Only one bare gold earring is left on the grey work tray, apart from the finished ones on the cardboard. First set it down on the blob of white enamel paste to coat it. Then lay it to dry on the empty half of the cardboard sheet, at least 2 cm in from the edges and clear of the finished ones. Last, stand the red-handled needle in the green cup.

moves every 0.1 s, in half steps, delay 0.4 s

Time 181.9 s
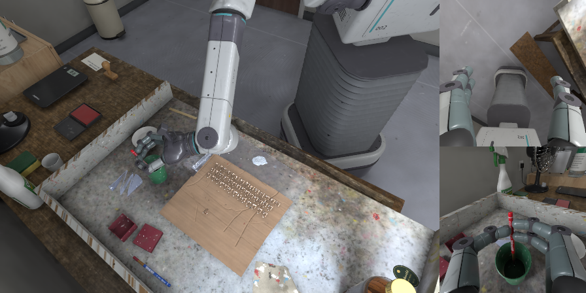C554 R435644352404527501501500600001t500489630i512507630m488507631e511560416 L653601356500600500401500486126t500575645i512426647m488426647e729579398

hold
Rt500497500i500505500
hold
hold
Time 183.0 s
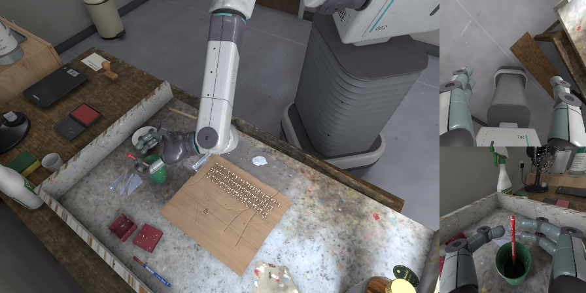C554 R435644352404527501501500600022t500480630i512519631m488519631e511560416 L653601356500600500401500486126t500575645i512426647m488426647e729579398

R569434500
R563426503
R548434503e508472520
R534450503e494492520
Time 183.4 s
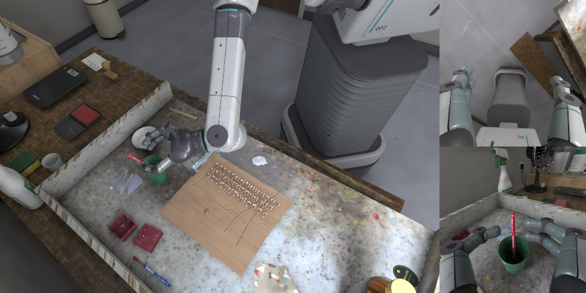C554 R444640351404527501501500600043t500469630i512529631m488529632e514554417 L653602356500600500401500486126t500575645i512426647m488426647e729579398

R516474501e490506508
hold
hold
R502496504
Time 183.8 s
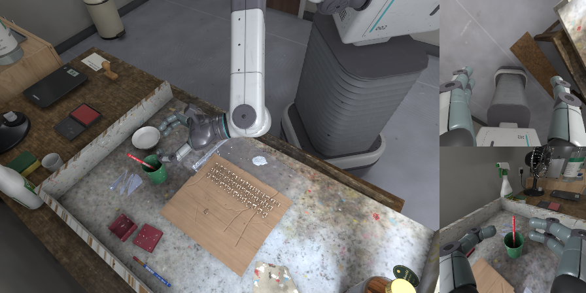C554 R455628351404527501501500600050t500466631i512532632m488533632e516547421 L653601356500600500401500486126t500575645i512426647m488426647e729579398

hold
hold
hold
hold
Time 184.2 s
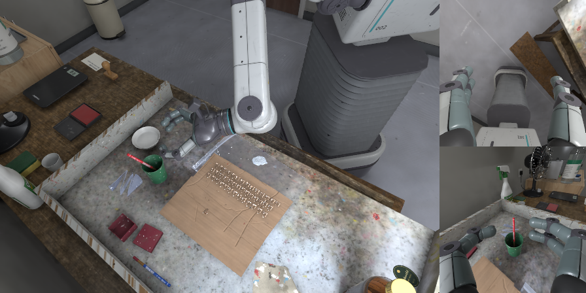C554 R456625351404527501501500600050t500466631i512532632m488533632e515547423 L653602356500600501401500486126t500575645i512426647m488426647e729579398

hold
hold
hold
hold
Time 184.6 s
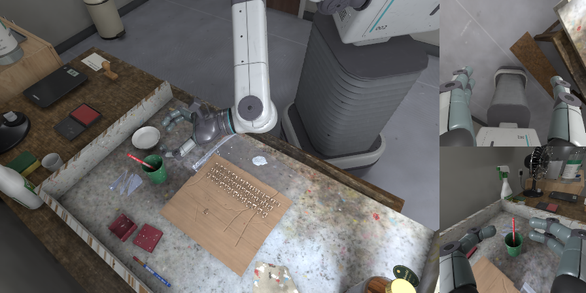C554 R456625351404527501501500600050t500466631i512532632m488533632e515547423 L653601356500600500401500486126t500575645i512426647m488426647e729579398

hold
hold
hold
hold
